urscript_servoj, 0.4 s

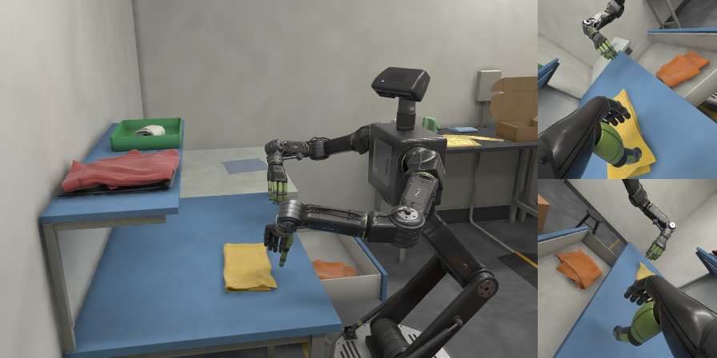R joints 54 54 -50 104 -75 69 126, 442 -158 919, 10 18 -98, -2 98 18, 54, tips 15 13 125, 21 81 125, 4 81 125, -13 82 121, -28 84 109. L joints 66 56 -60 77 114 -79 -80, 515 282 913, 15 -10 -98, 6 99 -10, 56, tips 15 -11 124, 21 -82 126, 4 -83 126, -13 -83 121, -28 -85 110. Torso joints 378. Base. Camera 725 1529 1574, -13 -94 -31, -99 15 -1
servoj([0.9378, 0.9463, -0.8662, 1.8212, -1.3012, 1.2023, 2.1924]) # right
rq_move(112) # right
set_thumb([0.015, 0.013, 0.125]) # right
set_index([0.021, 0.081, 0.125]) # right
set_middle([0.004, 0.081, 0.125]) # right
set_ring([-0.013, 0.082, 0.121]) # right
set_little([-0.028, 0.084, 0.109]) # right
servoj([1.1557, 0.9735, -1.0405, 1.3491, 1.9977, -1.3775, -1.4038]) # left
rq_move(106) # left
set_thumb([0.015, -0.011, 0.124]) # left
set_index([0.021, -0.082, 0.126]) # left
set_middle([0.004, -0.083, 0.126]) # left
set_ring([-0.013, -0.083, 0.121]) # left
set_little([-0.028, -0.085, 0.110]) # left
set_torso([0.378])
set_base([0.000, 0.000, 0.0000])

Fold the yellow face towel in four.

servoj([1.0122, 0.7872, -0.8739, 1.4889, -1.3106, 1.2523, 1.9768]) # right
rq_move(104) # right
set_thumb([0.015, 0.011, 0.125]) # right
set_index([0.021, 0.082, 0.125]) # right
set_middle([0.004, 0.083, 0.125]) # right
set_ring([-0.013, 0.083, 0.121]) # right
set_little([-0.028, 0.085, 0.109]) # right
servoj([1.2136, 0.7383, -1.0319, 0.8753, 1.9369, -1.4529, -1.6796]) # left
rq_move(99) # left
set_thumb([0.015, -0.010, 0.124]) # left
set_index([0.021, -0.083, 0.126]) # left
set_ring([-0.012, -0.084, 0.121]) # left
set_little([-0.028, -0.086, 0.110]) # left
